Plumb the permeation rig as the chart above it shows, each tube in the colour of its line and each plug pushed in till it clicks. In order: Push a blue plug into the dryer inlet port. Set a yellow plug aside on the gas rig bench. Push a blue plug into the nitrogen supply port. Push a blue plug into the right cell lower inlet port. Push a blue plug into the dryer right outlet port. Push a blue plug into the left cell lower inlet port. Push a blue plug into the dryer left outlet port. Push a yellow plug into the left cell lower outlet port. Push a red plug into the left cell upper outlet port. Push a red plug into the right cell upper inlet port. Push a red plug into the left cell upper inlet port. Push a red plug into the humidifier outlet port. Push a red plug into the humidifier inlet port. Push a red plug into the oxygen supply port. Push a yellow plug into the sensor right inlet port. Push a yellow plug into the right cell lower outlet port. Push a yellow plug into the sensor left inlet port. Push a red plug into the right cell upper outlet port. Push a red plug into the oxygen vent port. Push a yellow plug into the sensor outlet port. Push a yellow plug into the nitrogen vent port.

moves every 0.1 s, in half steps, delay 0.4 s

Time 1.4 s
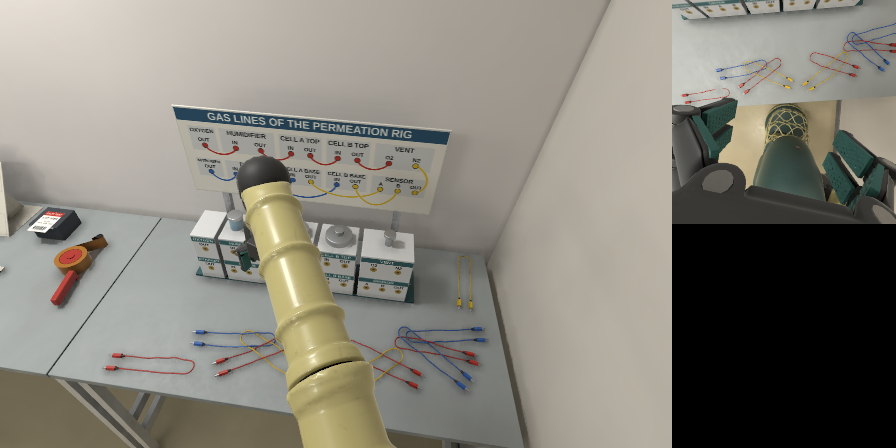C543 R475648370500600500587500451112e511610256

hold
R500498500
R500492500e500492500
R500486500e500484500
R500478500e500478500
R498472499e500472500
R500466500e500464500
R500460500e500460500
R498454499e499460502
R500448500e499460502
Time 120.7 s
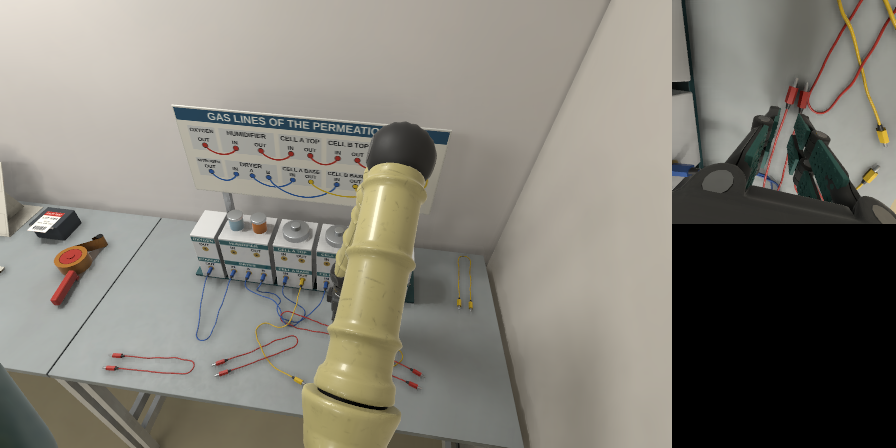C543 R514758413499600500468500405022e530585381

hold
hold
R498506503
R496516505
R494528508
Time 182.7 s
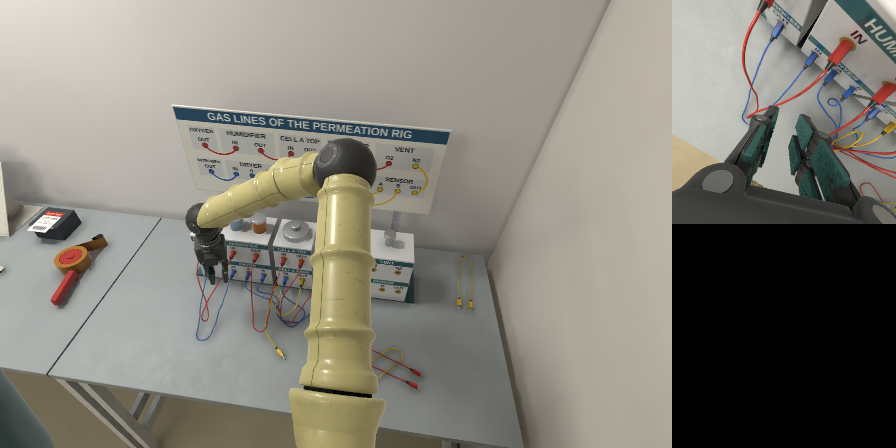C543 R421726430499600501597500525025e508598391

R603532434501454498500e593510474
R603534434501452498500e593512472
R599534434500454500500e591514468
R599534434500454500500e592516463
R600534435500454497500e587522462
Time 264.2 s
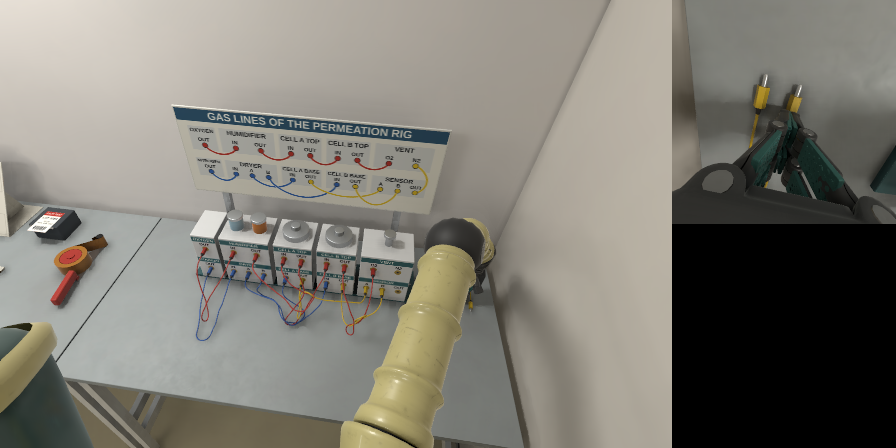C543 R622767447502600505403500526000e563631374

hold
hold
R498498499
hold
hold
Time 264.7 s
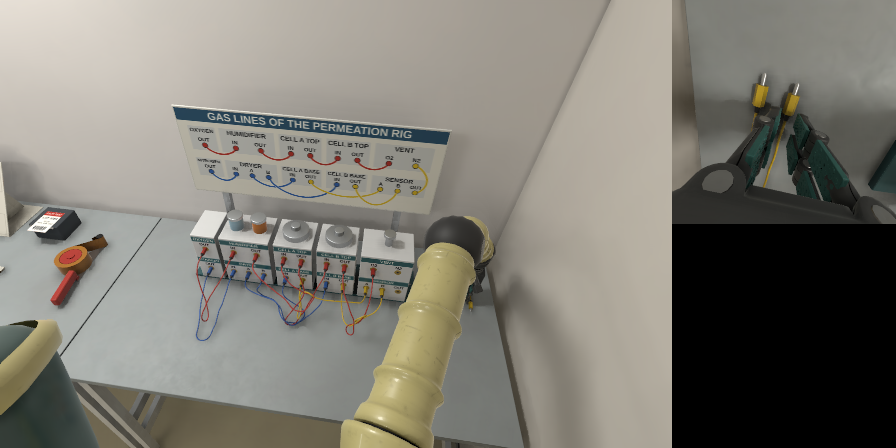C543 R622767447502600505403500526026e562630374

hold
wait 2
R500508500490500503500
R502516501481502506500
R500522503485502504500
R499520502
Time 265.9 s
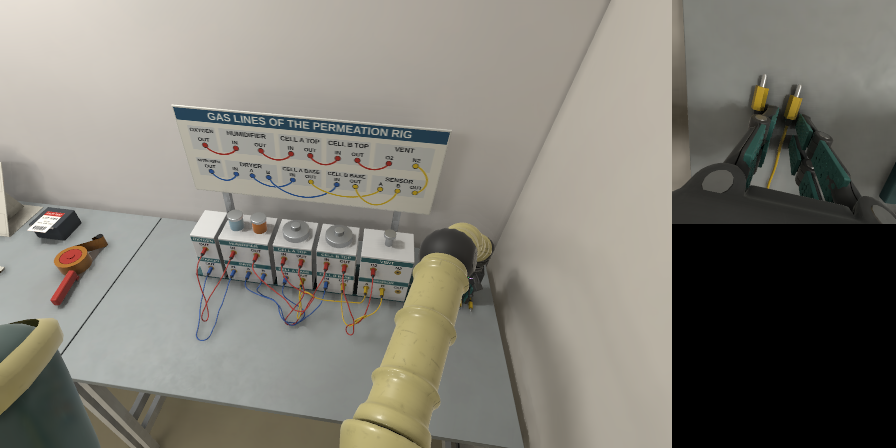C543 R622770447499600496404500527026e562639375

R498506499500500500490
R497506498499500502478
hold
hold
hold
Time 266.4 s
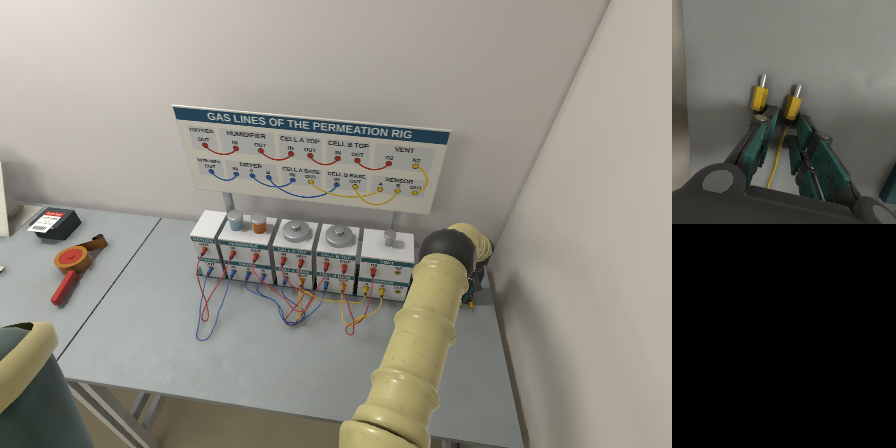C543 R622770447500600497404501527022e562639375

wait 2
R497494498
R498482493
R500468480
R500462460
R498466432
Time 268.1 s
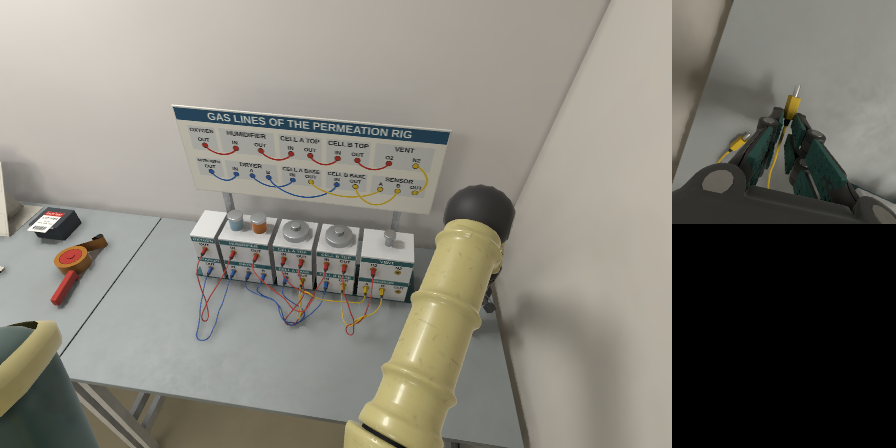C543 R613758418501600497401500489013e565605367

R439470475500428500500
R442470475500428500500e503454472
R445470474498426499500e507458470
R447476478498426499500e506466475
R447484484499426502500e507476480
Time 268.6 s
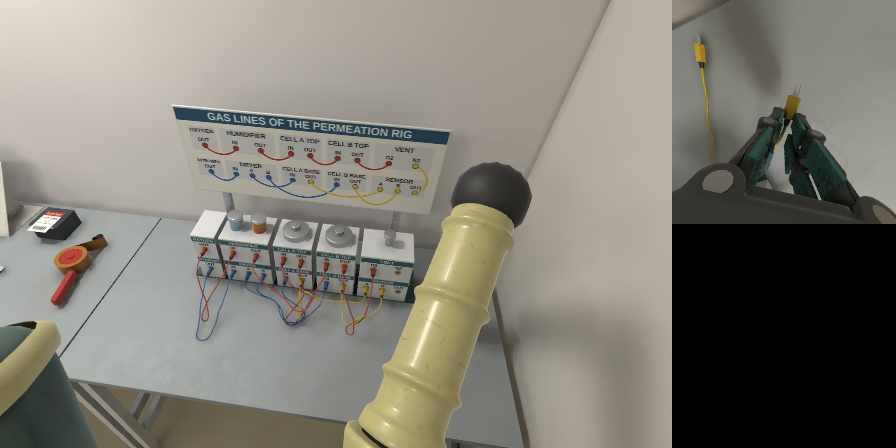C543 R597750412503600498431500427013e563590361

R449492495499428502500e508486486
R450498503500428500500e509496492
R454502508500428500500e512502494
R454504511500428500500e515506496
R456504512502428501500
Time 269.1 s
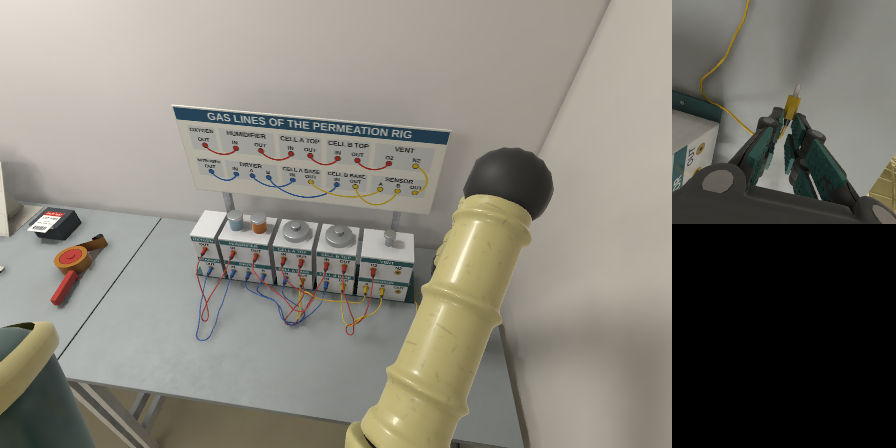C543 R582744407504600500495500400013e564579354

R459504515502426501500
R462506514500428500500
R463506517500428500500
R466508520502430501500e531524495
R471510523502438501500e531530498
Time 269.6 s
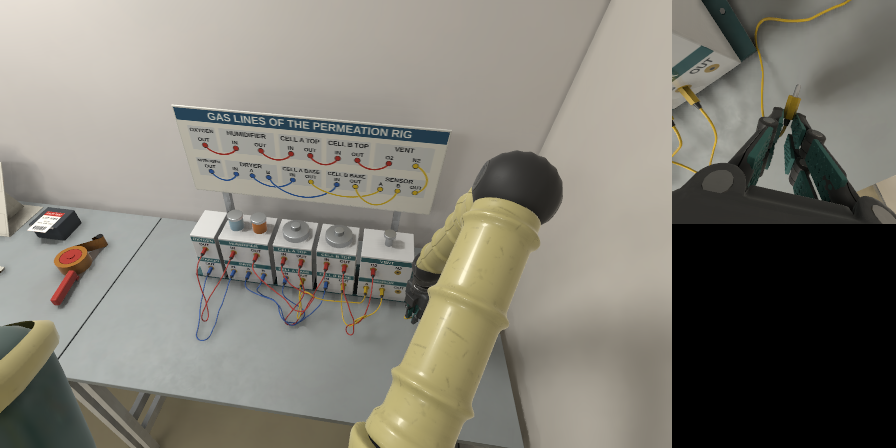C543 R570745410503600502561500421013e567580352

R479518529502452501500e524536505
R486526532500466500500e516540512
R493532532500482500500e510542517
R500530530503494500500e504538518
R502522521
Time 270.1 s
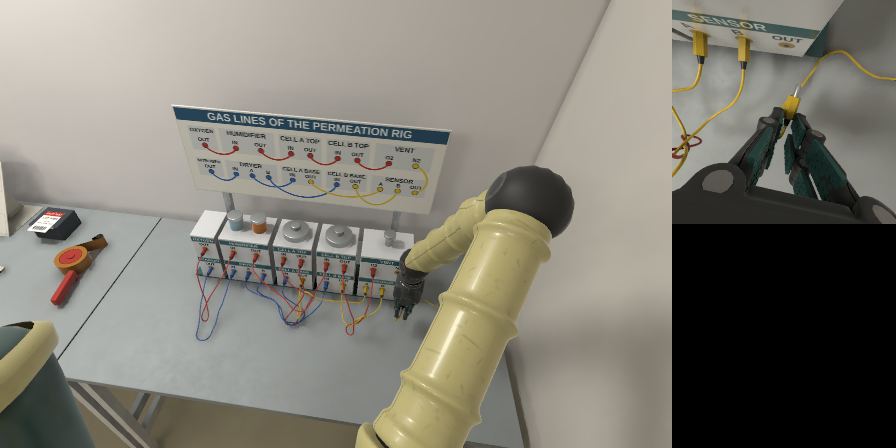C543 R561747416501600504596500472013e573586352

R501514513
R499506504500500500500
hold
hold
hold
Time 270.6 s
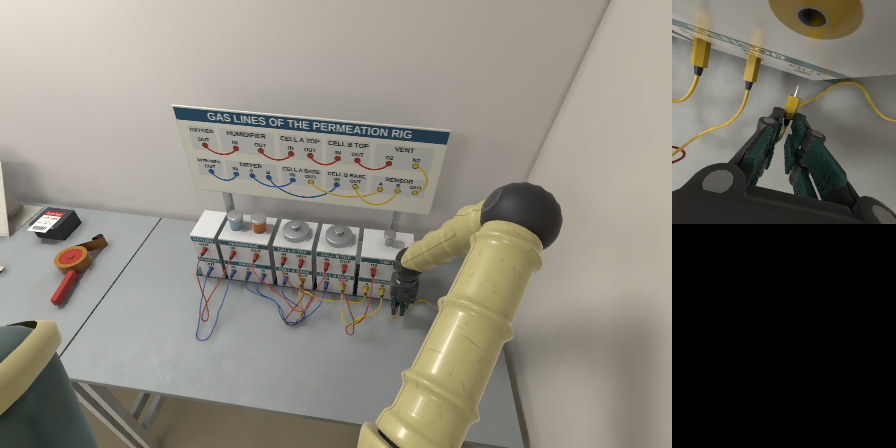C543 R560755423500600504599500484013e576596356

hold
R501498508496498499500
R504498515493498500500
R504498518
R504500515
R500500510508500499500
R498500509516500499500
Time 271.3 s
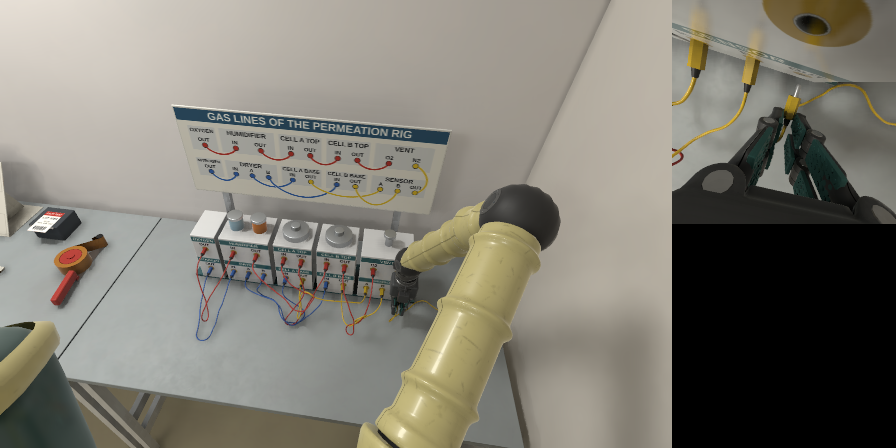C543 R561755425501600503599500485013e576598357

R500500510514500498500
R501500513
R501500518
R502498521503500500500
R501498518
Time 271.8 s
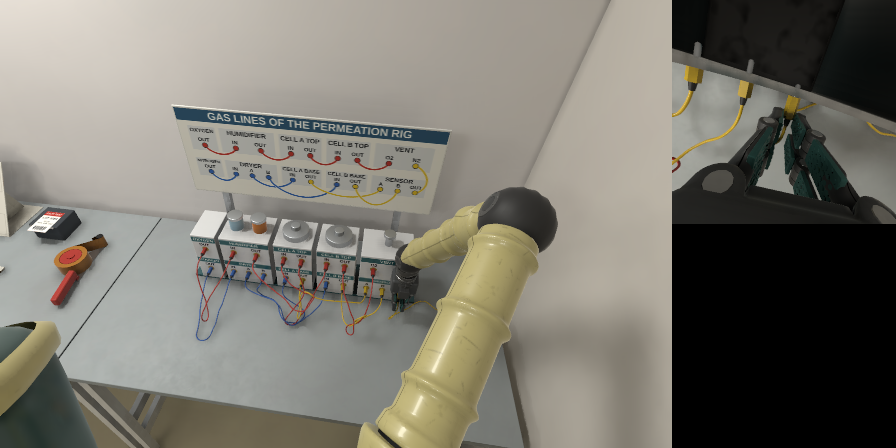C543 R561756428501600505599500486013e576599357

R502498511
R501498506
R500498500502500501500
R500498497500500500500
hold
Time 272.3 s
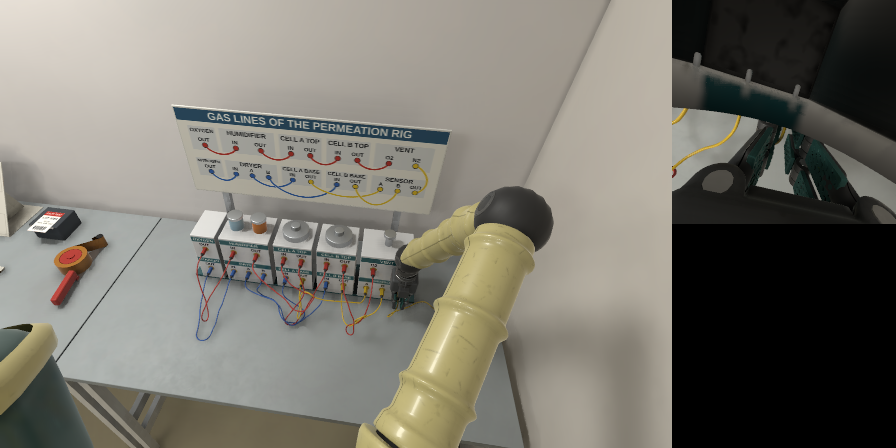C543 R562756430501600507599500486013e575600358

hold
hold
R498498499500500500514
R498498499500500500512
hold
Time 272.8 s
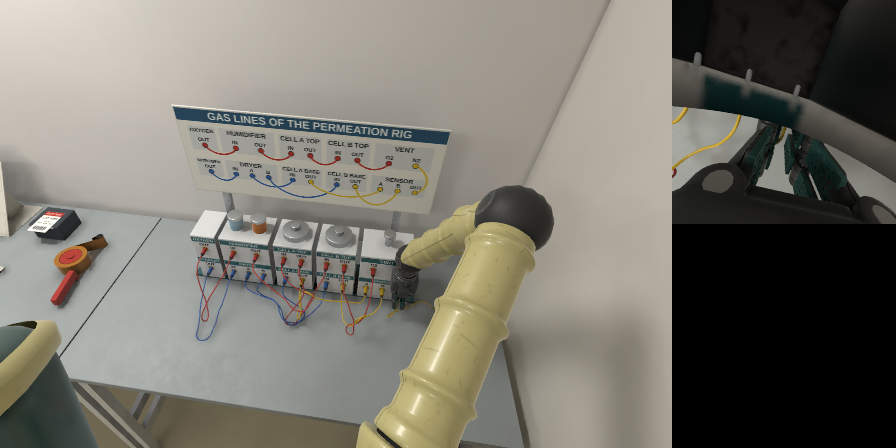C543 R562756430501600508599500486013e575599358

hold
R498498499
R498494493
R499486484
R503478475500504500500e507476483
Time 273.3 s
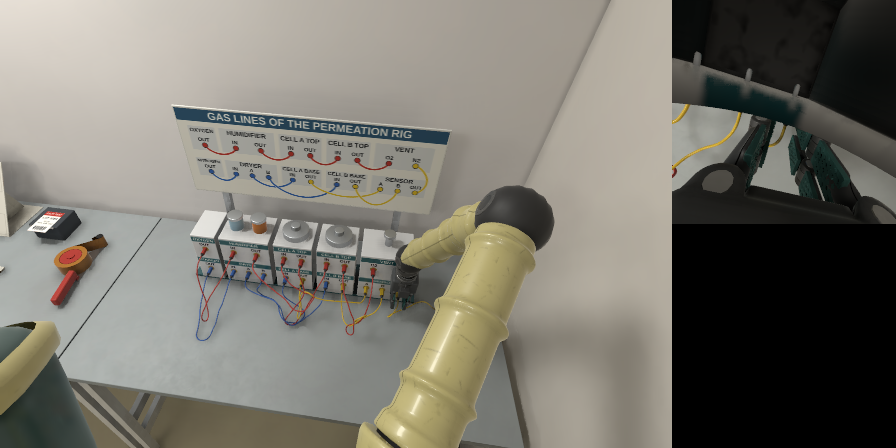C543 R562756430501600508599500486026e575599358

R514474471500510500500e511472478
R534476470498520499500e515474476
R555480479497532500500e521482475
R578490488496542502500e529498477
R598498498496550502500e535512479
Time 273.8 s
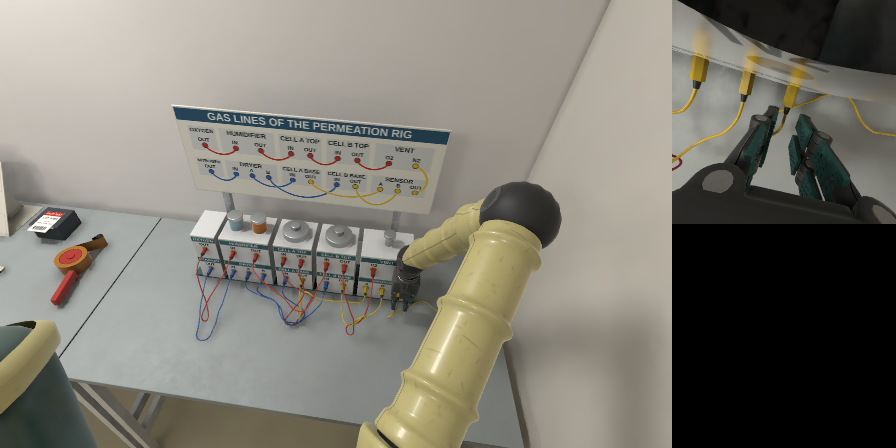C543 R562754427501600508599500484026e575596356

R606502504496554502500e537522483
R608502505497554500500e536526484
R607502507497554500500
R607504507496554502500
R608508508499554502500
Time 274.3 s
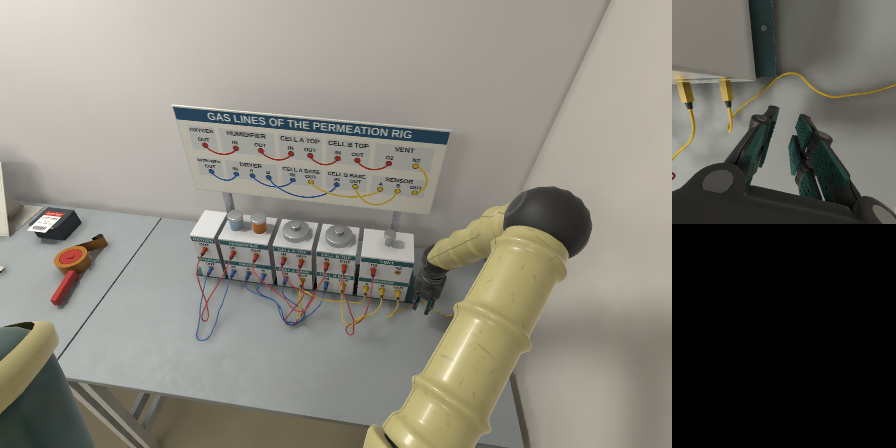C543 R583750422502600505586500449026e582593350

R608514508499554502500
R603520509499550502500e528552496
R594526507499546502500e527558497
R576526504500538500500
R554522505500526500500
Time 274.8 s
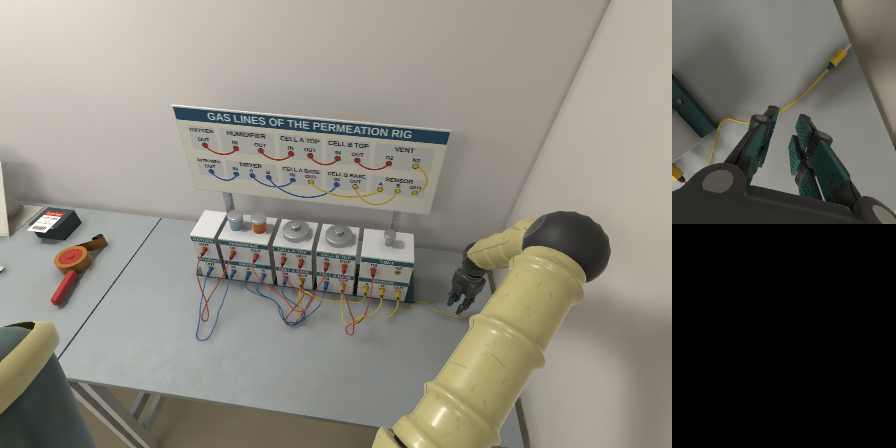C543 R613751424501600501549500413026e591602346

R528516503501514498500
R507510500501506498500
hold
R496496499
hold
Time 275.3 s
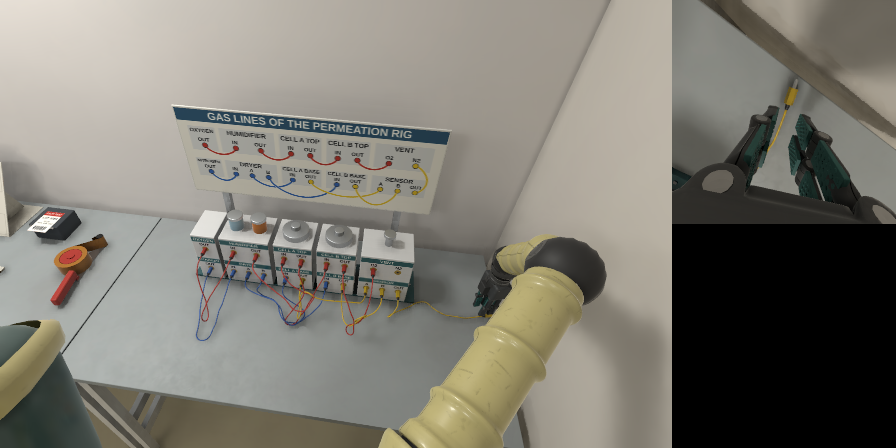C543 R634758426499600499515499401026e597616346

hold
hold
hold
hold
hold
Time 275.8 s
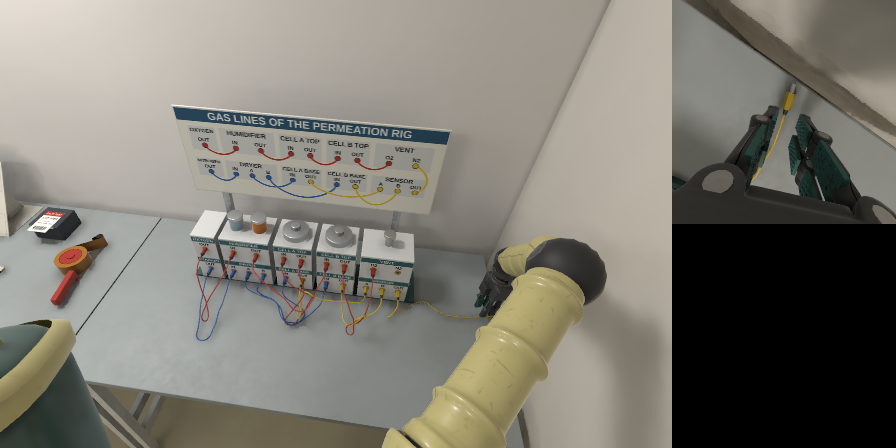C543 R635759426500600500514500401026e597617347

hold
hold
R504504498
R501504498
R498500499
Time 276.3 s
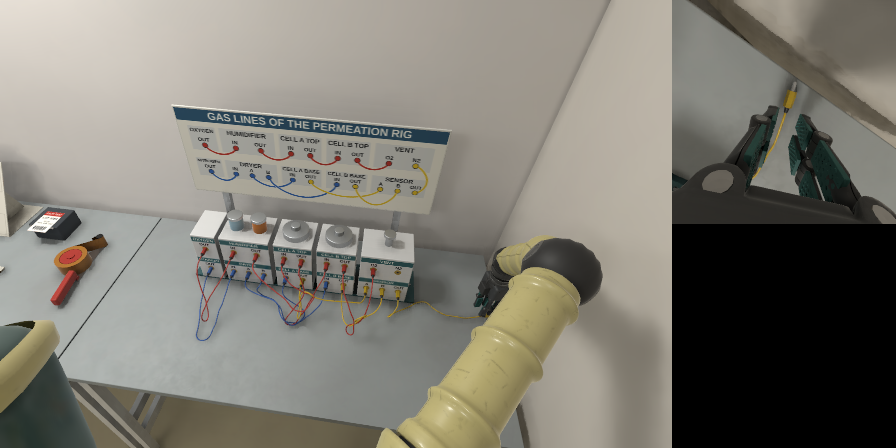C543 R634759426500600500514500401026e597618347

hold
hold
hold
hold
R498498499
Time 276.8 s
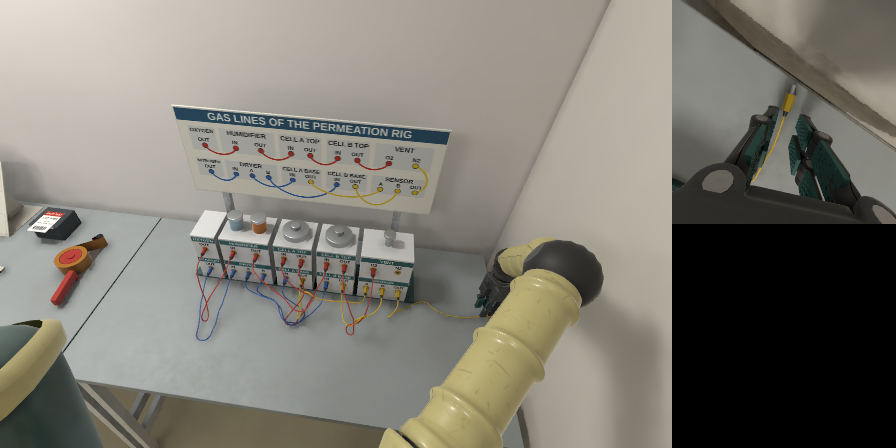C543 R635760426500600500514500401026e597618347

hold
hold
hold
hold
R498498499
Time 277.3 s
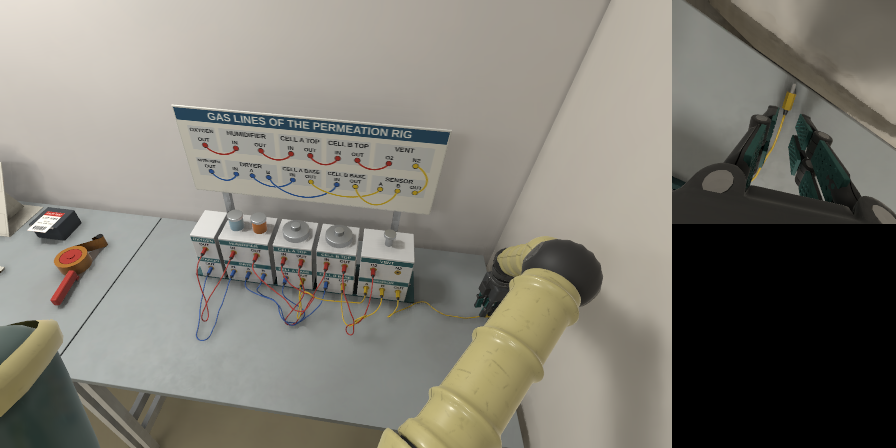C543 R635759426500600500514500401026e597618347

R496496499
hold
hold
hold
hold
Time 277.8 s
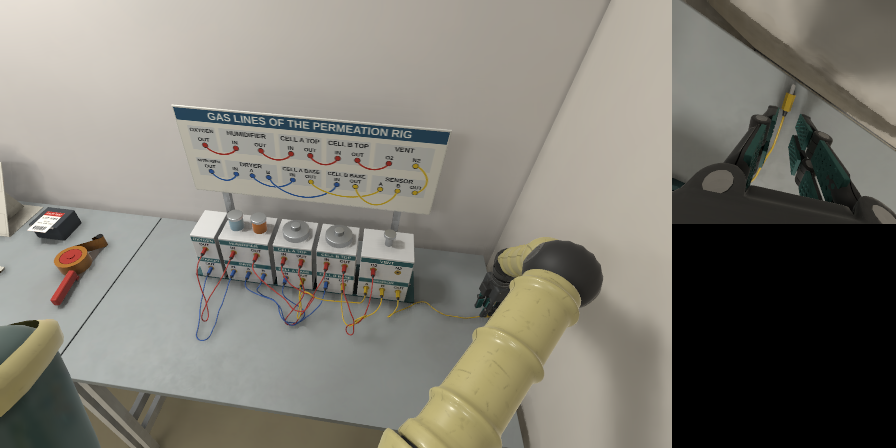C543 R635760426500600500514500401026e597619346

R498506499
R498518499
R498532499
R499538502
R498534503
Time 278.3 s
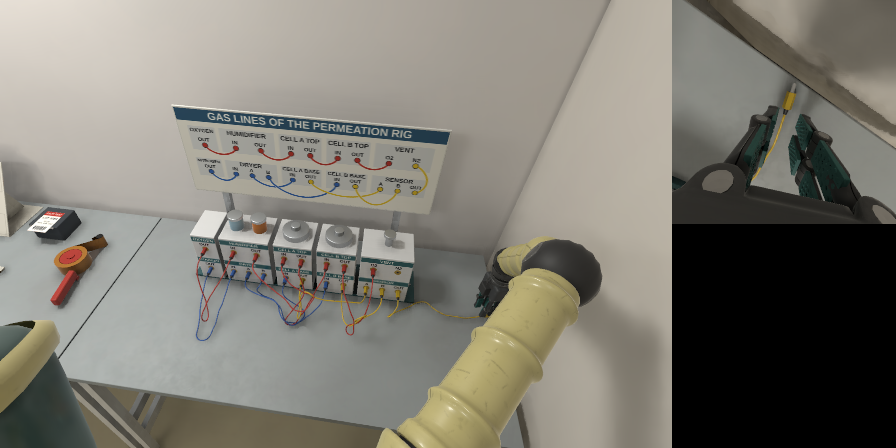C543 R635759426500600500514500401026e597618347

R497528500
R497518498
R498510499
hold
hold
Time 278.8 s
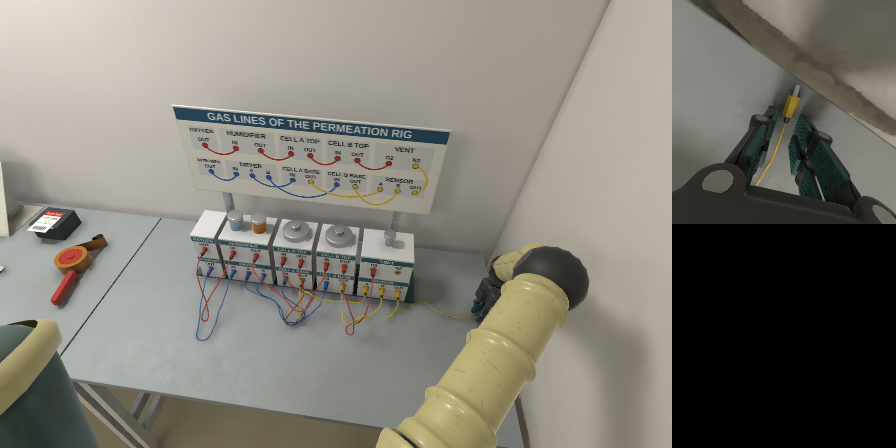C543 R635769426500600499514499401026e597625349

hold
R498504499502502501474
hold
hold
hold
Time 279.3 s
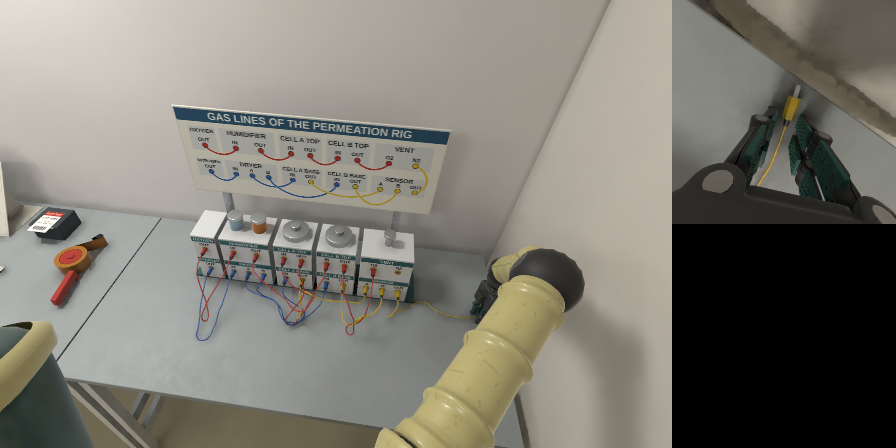C543 R635770426500600500514499401026e596627350

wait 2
R493502500
R486500499
R474500498
R466496495
R460488493e496476499
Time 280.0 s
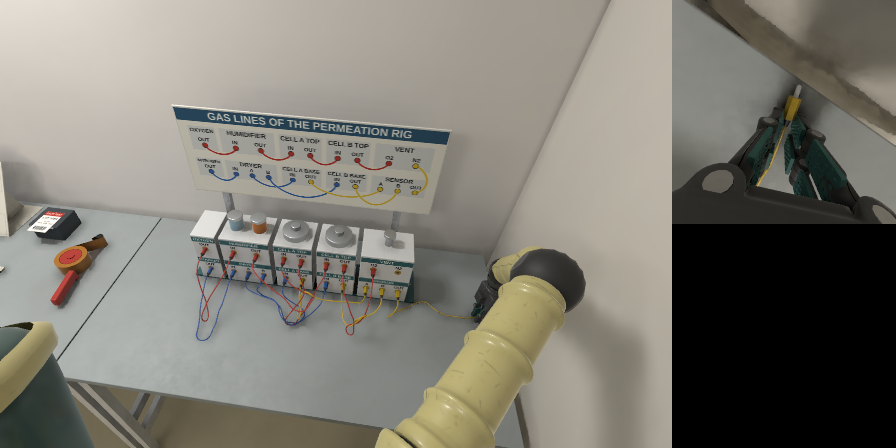C543 R635771425500600500513500401013e596627350

R460474493500498500500e494462495
R466454492e492450494
R470438490498494499500e492438487
R463426480497484500500e497428478
R452422467497474500500
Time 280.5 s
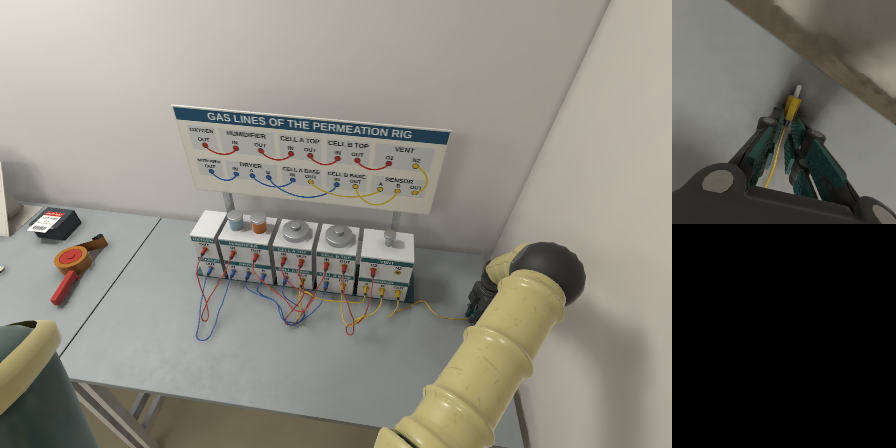C543 R628770425500600500513500401013e595623350

R434424454500464500500
R419430445500456500500
R411434442497450500500
R410436444497446500500e488424459
R408444457497446500500e485436467
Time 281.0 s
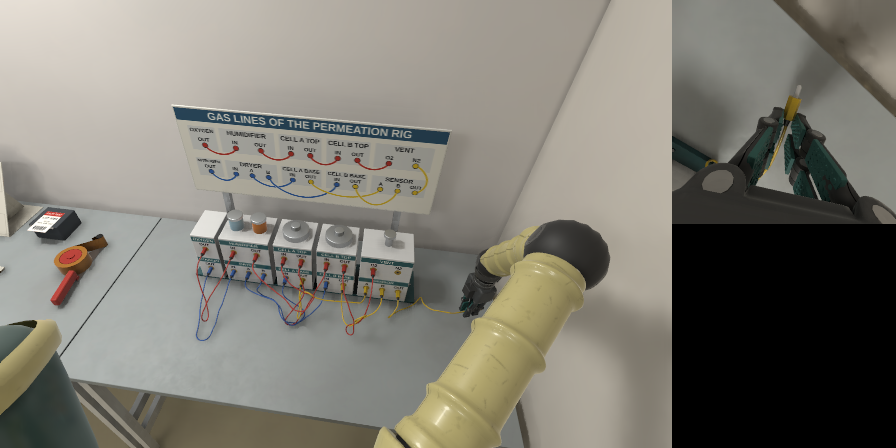C543 R618753420500600500525500403013e593604345

R403454473497446500500e480450480
R400468498498446499500e474470501
R395476522500446500500
R395484535499448502500
R400488541499450502500
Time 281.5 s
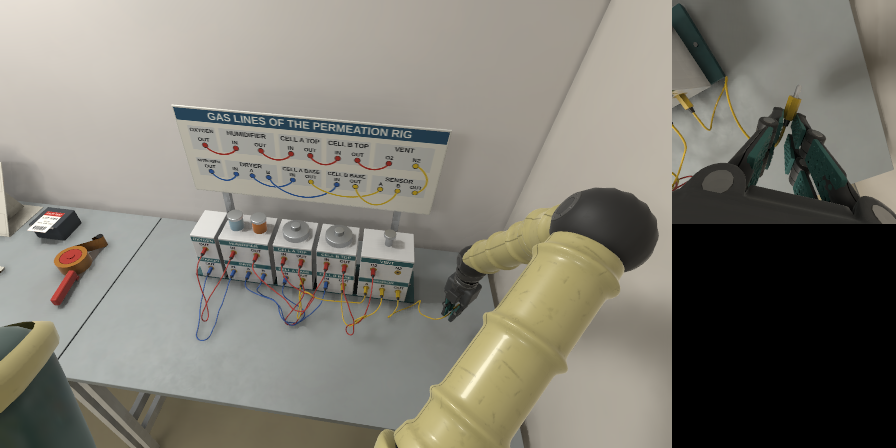C543 R594736407500600501566501425013e589581335

R415492544500456500500e477512531
R431496546502466501500
R458500544502478501500
R479504539502486501500
R493504530
